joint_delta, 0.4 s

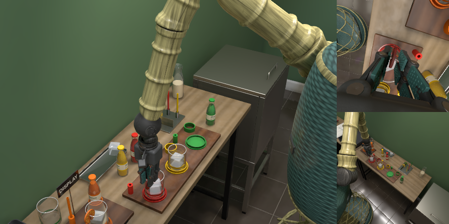R joints 131 -7 10 117 -11 -13 -43, 623 -98 965, 1 0 -100, 91 -42 1, 18. Torso joints 793. Base. Camera 463 911 1946, 8 -82 -57, -100 -9 0

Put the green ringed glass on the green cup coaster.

R546512512505500458499500 B500500500
